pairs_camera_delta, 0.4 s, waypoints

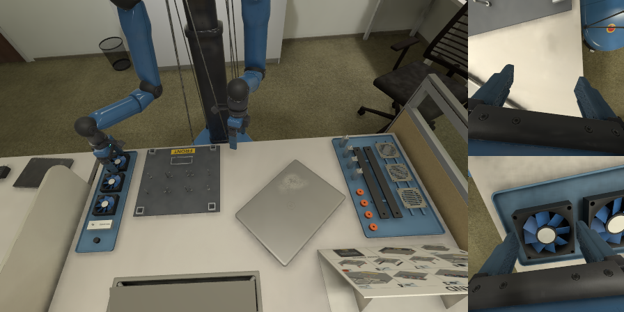R -519 19 1008, 6 56 83, 4 83 -56, 88. L 16 -74 940, 1 68 73, 36 -68 64, 94. Base. Camera 1598, -6 -56 -83

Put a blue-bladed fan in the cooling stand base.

R: position x=+1 y=+8 z=+12 rotation rx=-0.6 ry=-0.6 rz=-0.1 | L: position x=+0 y=+0 z=+0 rotation rx=-0.2 ry=+0.8 rz=+0.3 | base forward=+0 left=+0 turn_left=+0.0
